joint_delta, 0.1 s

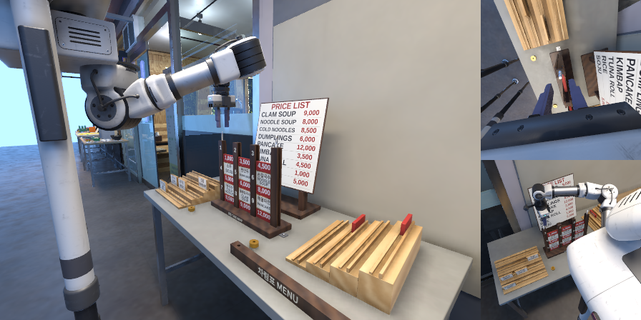R joints 38 109 -78 108 -69 94 -17, 666 154 364, 1 0 -100, 100 0 1, 31. Torso joints 657. Base. Camera 131 -670 391, 60 78 -18, 79 -61 -1

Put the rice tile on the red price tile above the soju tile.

R414489449478472467548500 B500500500
